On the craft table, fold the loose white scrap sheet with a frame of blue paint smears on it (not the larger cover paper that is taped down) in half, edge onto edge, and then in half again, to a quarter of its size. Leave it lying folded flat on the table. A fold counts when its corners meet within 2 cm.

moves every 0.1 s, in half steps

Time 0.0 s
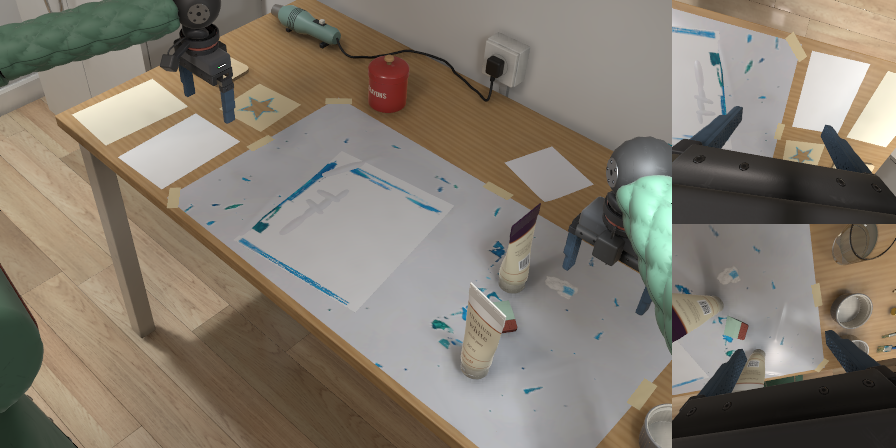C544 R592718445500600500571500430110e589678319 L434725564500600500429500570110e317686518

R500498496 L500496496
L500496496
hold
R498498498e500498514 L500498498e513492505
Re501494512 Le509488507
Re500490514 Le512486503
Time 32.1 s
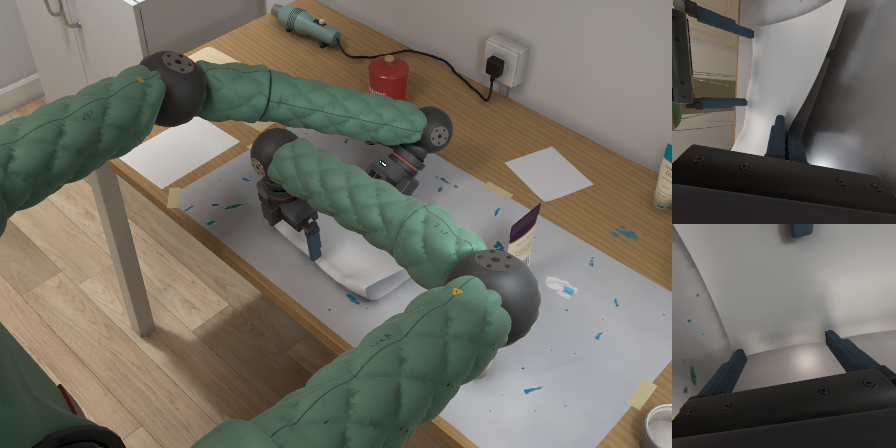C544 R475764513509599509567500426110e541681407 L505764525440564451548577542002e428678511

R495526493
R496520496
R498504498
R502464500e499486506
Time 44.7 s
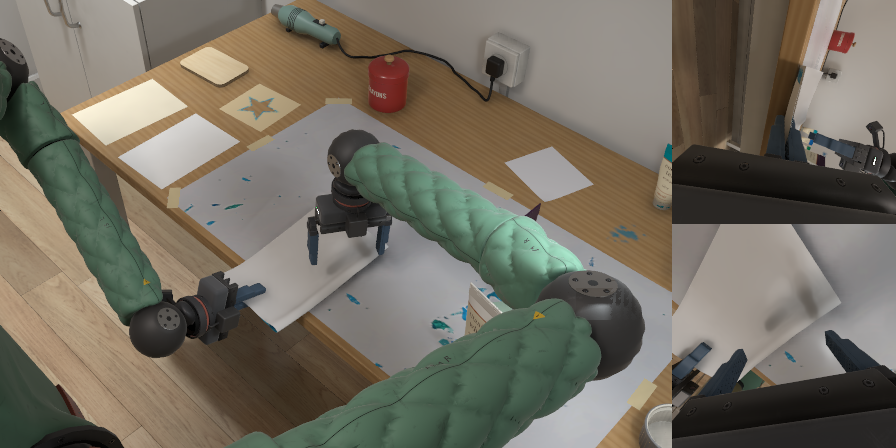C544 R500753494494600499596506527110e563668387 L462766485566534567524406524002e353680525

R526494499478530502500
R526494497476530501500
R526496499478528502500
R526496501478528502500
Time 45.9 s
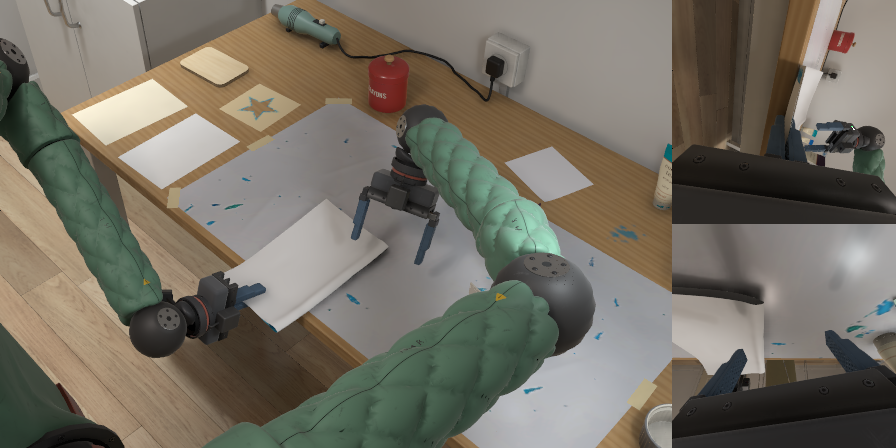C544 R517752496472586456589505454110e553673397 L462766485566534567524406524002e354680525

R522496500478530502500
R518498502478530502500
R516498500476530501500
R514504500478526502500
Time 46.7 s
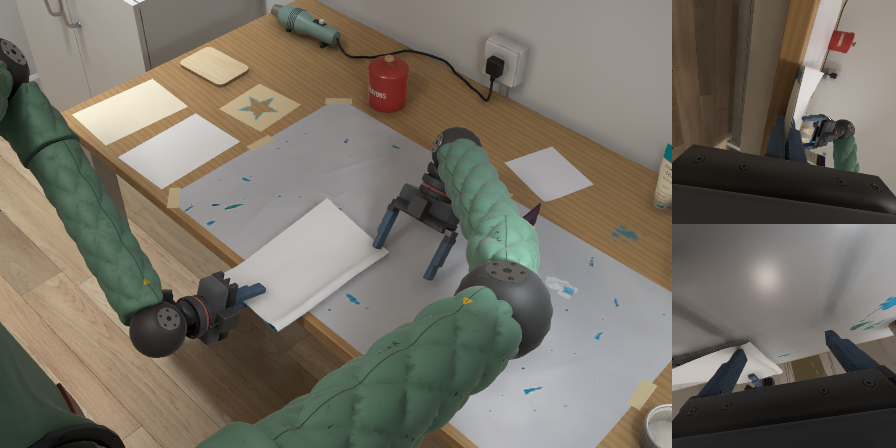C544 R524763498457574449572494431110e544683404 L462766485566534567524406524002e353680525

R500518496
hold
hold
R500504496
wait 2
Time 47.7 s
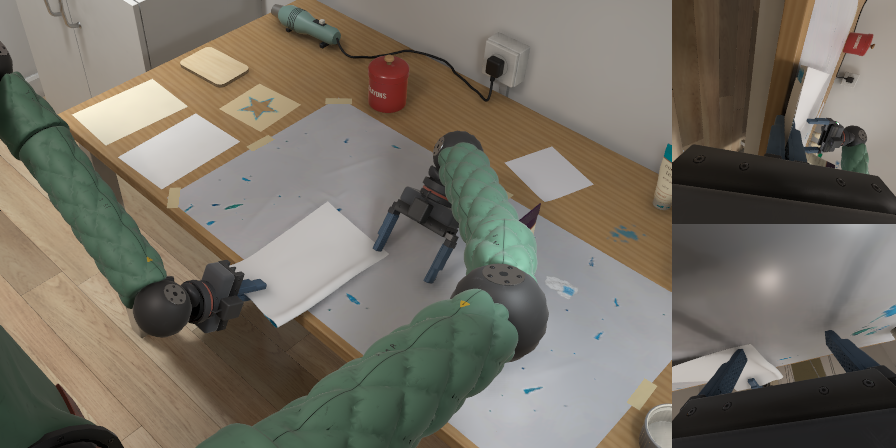C544 R524764498456574449572495431109e543684404 L463763485561551561536414536002e346677524

L506478503475500525500e486466502
L506478503473500527500
L508480505473500527500
L510480505473500527500
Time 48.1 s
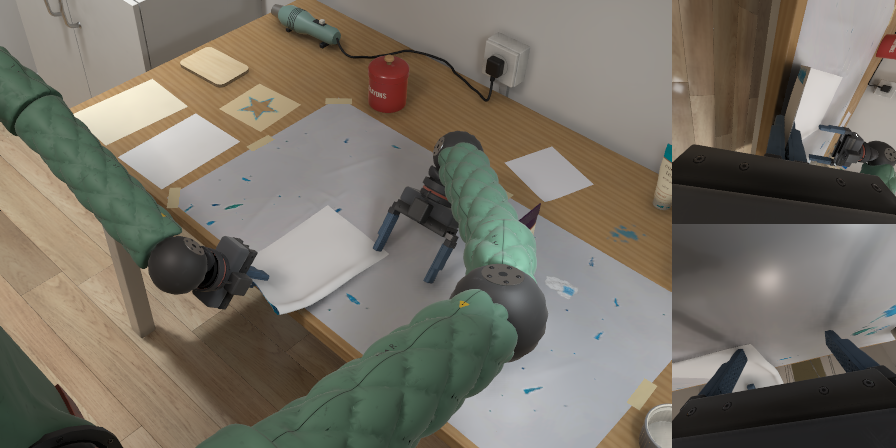C544 R524764498456574449572496431109e543684404 L463760486550570551550429549002e344668525

L509480507475500527500
L511478509475500527500
L515480512473500527500e527452507
L515482514475498525500e536454506
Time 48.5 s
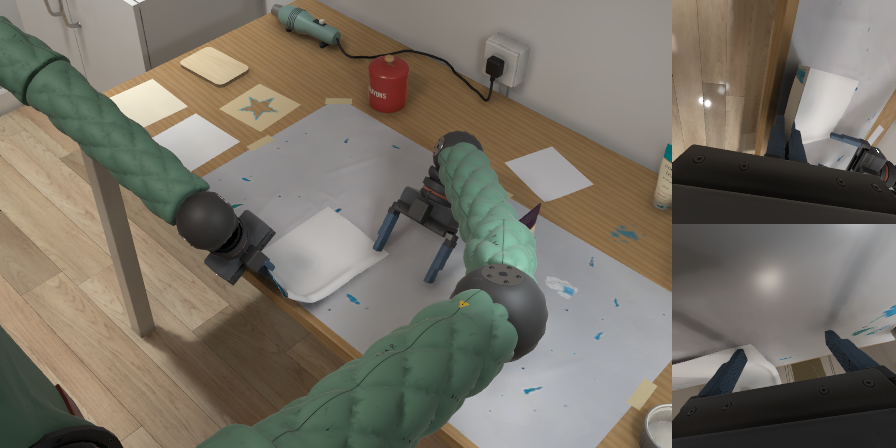C544 R524764498456574449572496431109e543684404 L466755488532589533563454563002e347657527

L515484514475498525500e538460506
Re478510518 L515488514475500527500e540468504
Re478512518 L515494514473500527500e544476505
R499504494496500496500 L516496516473500527500
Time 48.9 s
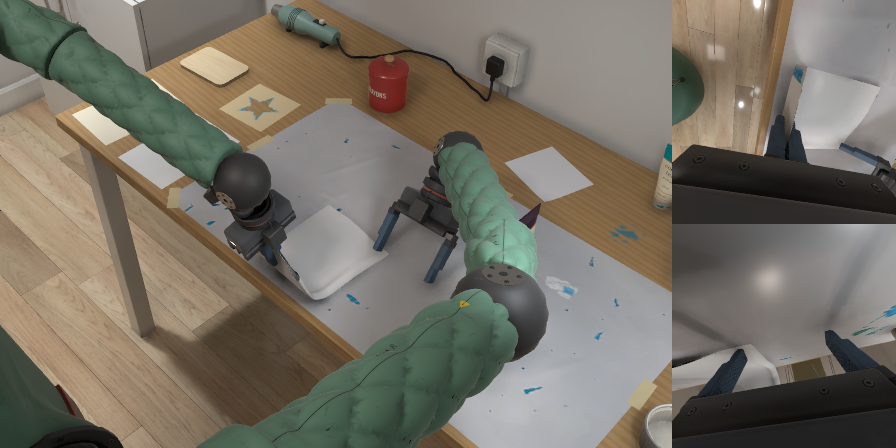C544 R524764498456574449572496431109e543684404 L469753491514598514569480569002e355649528

L516498516475500525500
L516498516475500527500
L516500516475500527500
L518500516475500525500
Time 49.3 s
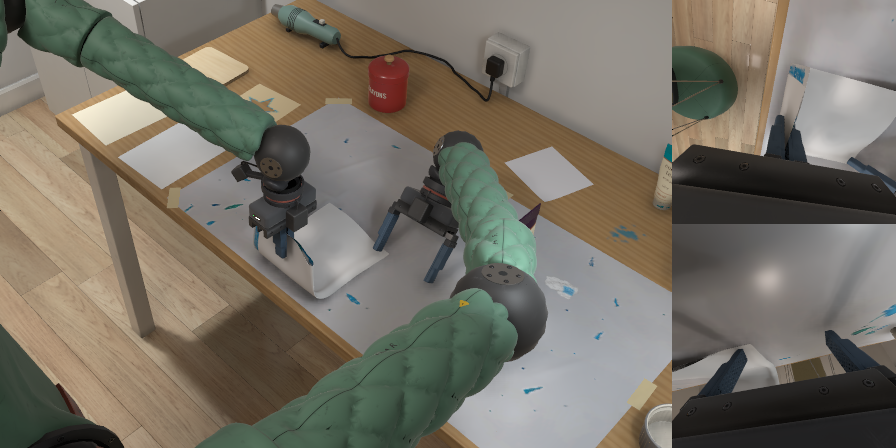C544 R524764498456574449572495431109e543684404 L473752495494600495570508571002e364648528

L518502518475500525500e560510501
L518502518475500527500
L518504518475500527500
L518508518475500527500
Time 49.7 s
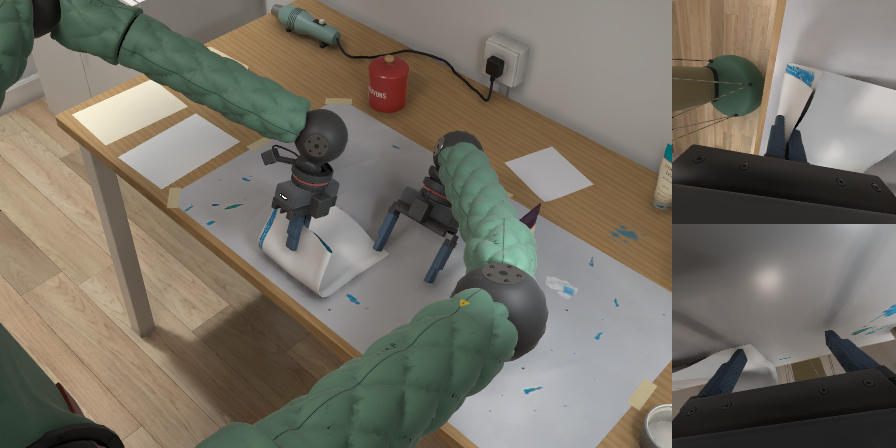C544 R524764498456574449572495431109e543684404 L477753499475593475566536566002e376650528

L518512518477500526500
L518518518475500527500e578540490
Re476508519 L518522520477500528500e584542487
L520522522477500528500e591546482
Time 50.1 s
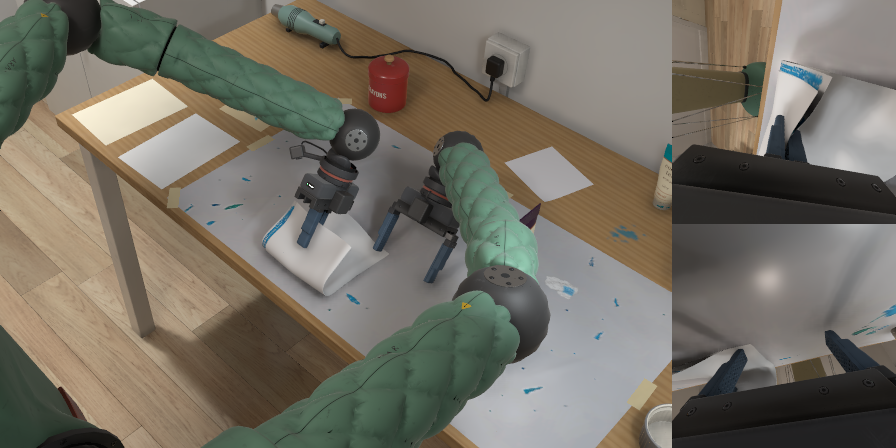C544 R524764498456574449572495431109e544684404 L481756503458580458557560557002e390656526

L524524523475500525500e599540477
L522530522477500524500
R499504494 L516526518488500517500
L509522511
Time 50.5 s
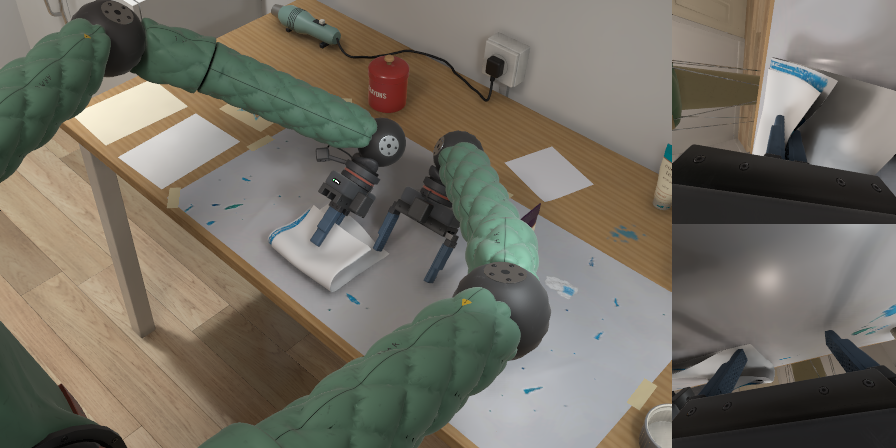C544 R524764498456574449572495431109e544684404 L486761508446564446546577546002e405663523

L502520504
L498520502
L496514500
hold
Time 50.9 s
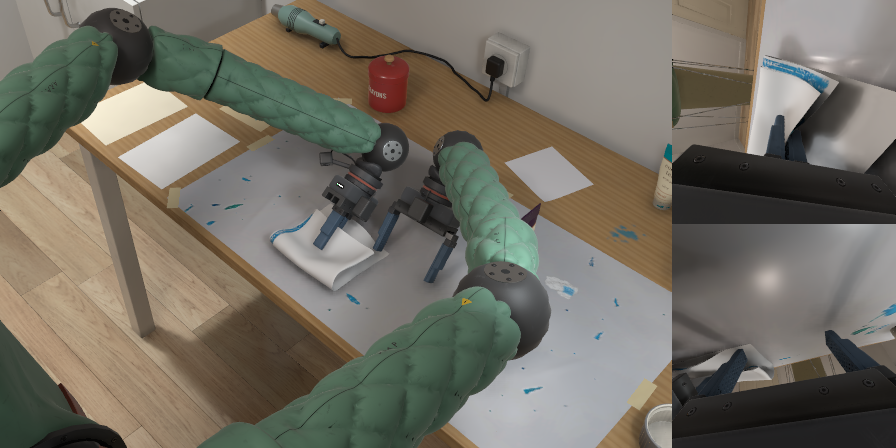C544 R524764498457574449572495431109e544683404 L487764509446564445545577545002e407666522

hold
R502484498498502498461
R508464503500504496500
R510458503511504487500 L496508498
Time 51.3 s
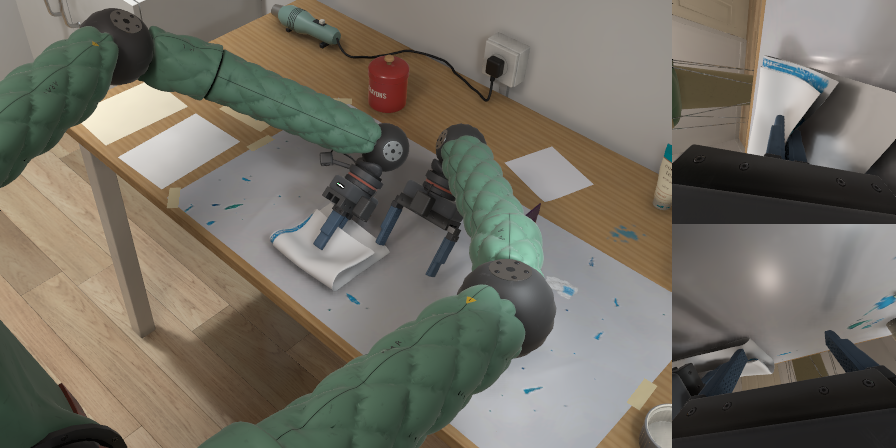C544 R525760499457576451571494430098e545682404 L487764509446564445545577545002e407666522

R508462499522502480500
R508462499528502479500
R506466499528502479500e535460470
R500470496530500479500
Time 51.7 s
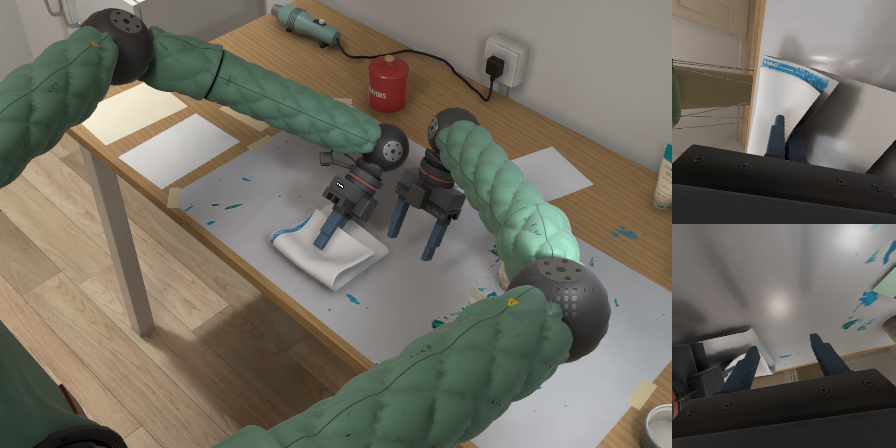C544 R527752499471590468569497428071e556671395 L487764509446564445545577545002e407666522

R491474493528500479500
R470476479527502477500
R447478466524500479500
R428486456522500480500e519472478
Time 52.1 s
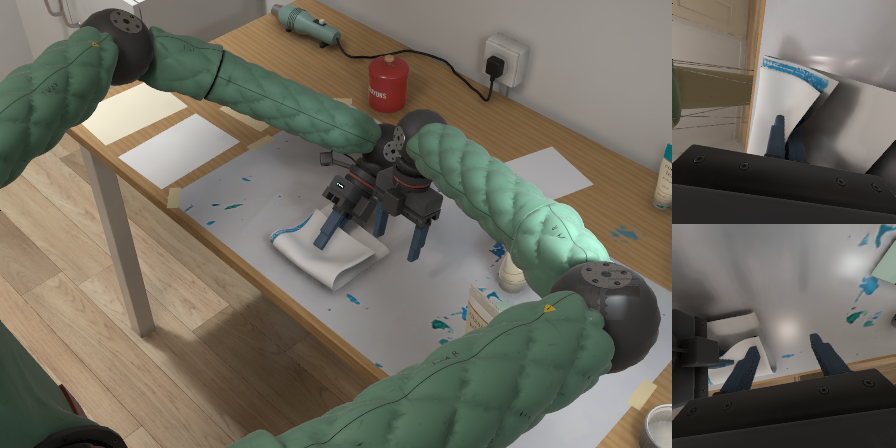C544 R521749495485598485569500428071e564663385 L487764509445564445545577545002e407666522

R419494453518500482500e509476489
R412498460518500482500e497486506
R410502478518500482500e485492523
R414506511516500486500e465498548 Le517512494
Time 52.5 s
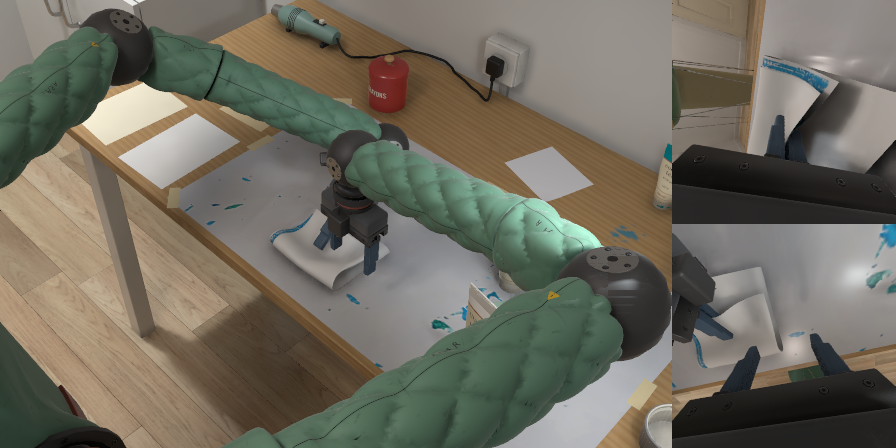C544 R500749488501600501569500428071e565656384 L487764509446564446545577545002e407666522

R417508543511500487500e446510571
R427510564509500489500e435516579
R437516566511500489500e436516573
R461528540518500484500
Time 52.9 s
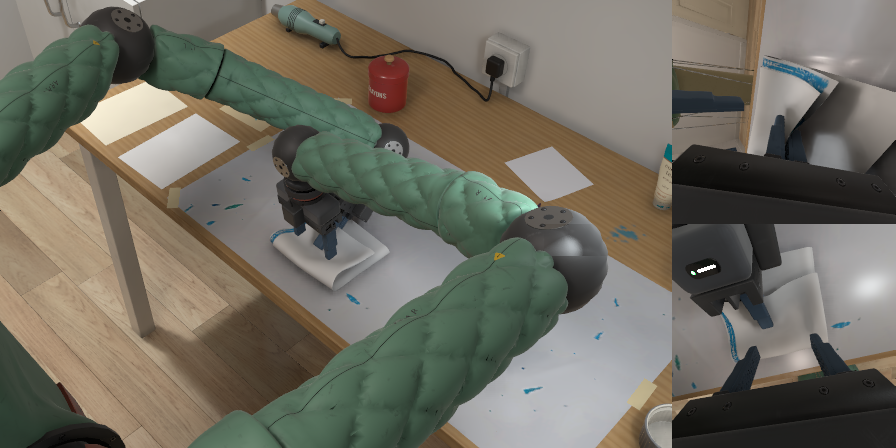C544 R484753501510599509569500427071e553657399 L487764509446564445545577545002e408665522

R485542510522500478500
R500548496516500486500
R503546494
R502542498e489530509 L496508498
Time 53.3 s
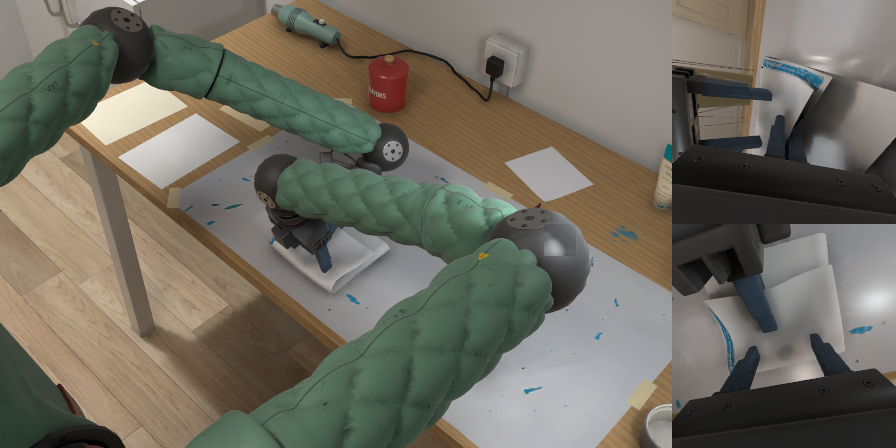C544 R484762501518597518569500427071e550660403 L487764509446564446545577546002e407665522

R500538500500500500497e487528511
R500526500500500500490
R500516498500500500497
R500514498500498500490
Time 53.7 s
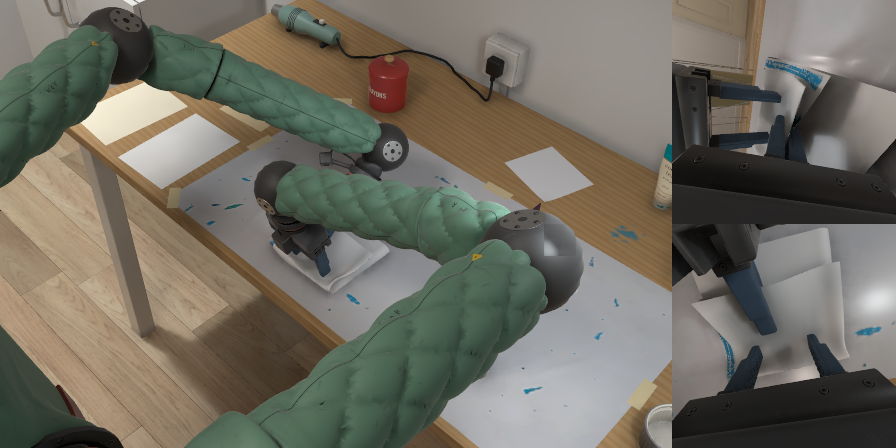C544 R484765502519597518568500427065e549662404 L487764509446564446545577546002e407665522

R500512498500498500507
hold
hold
hold
hold
